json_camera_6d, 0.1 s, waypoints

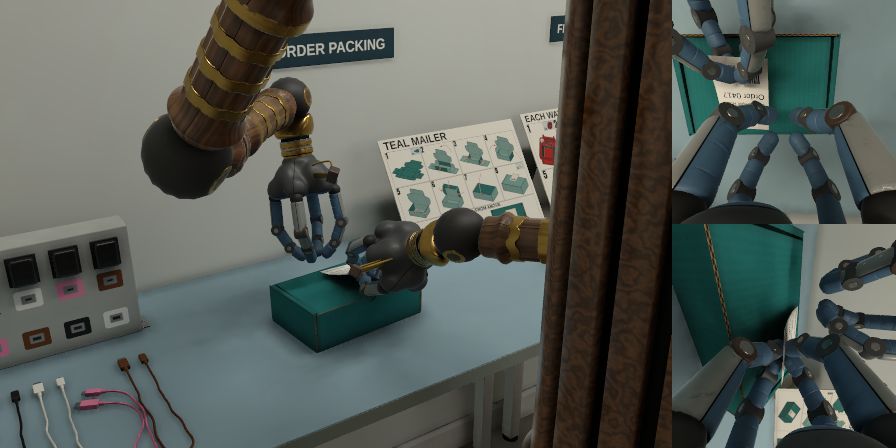R 51 85 1198, -48 24 84, 35 -83 44, 1, tips 0 -9 178, 12 1 176, 0 12 175, -11 1 179. L -42 50 1213, 15 97 16, -19 19 -96, 27, tips 0 24 179, 24 0 179, 0 -23 179, -23 0 179. Base. Camera 590, -4 -94 -34
{"right": {"position": [0.051, 0.085, 1.198], "rotation": [-0.804, -0.507, -0.310, 0.351, -0.826, 0.440], "gripper": 0.001, "thumb": [0.000, -0.009, 0.178], "index": [0.012, 0.001, 0.176], "middle": [0.000, 0.012, 0.175], "ring": [-0.011, 0.001, 0.179]}, "left": {"position": [-0.042, 0.050, 1.213], "rotation": [0.970, -0.117, -0.213, -0.188, 0.193, -0.963], "gripper": 0.027, "thumb": [0.000, 0.024, 0.179], "index": [0.024, 0.000, 0.179], "middle": [0.000, -0.023, 0.179], "ring": [-0.023, 0.000, 0.179]}, "base": [0.000, 0.000, 0.000]}

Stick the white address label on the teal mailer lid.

{"right": {"position": [0.051, 0.085, 1.198], "rotation": [-0.804, -0.509, -0.307, 0.351, -0.824, 0.446], "gripper": 0.000, "thumb": [0.000, 0.002, 0.171], "index": [0.003, -0.003, 0.171], "middle": [-0.001, -0.001, 0.168], "ring": [0.009, 0.000, 0.167]}, "left": {"position": [-0.016, 0.056, 1.232], "rotation": [0.970, -0.116, -0.213, -0.187, 0.202, -0.961], "gripper": 0.027, "thumb": [0.000, 0.023, 0.179], "index": [0.024, 0.000, 0.179], "middle": [0.000, -0.024, 0.179], "ring": [-0.024, 0.000, 0.179]}, "base": [-0.001, 0.000, 0.000]}
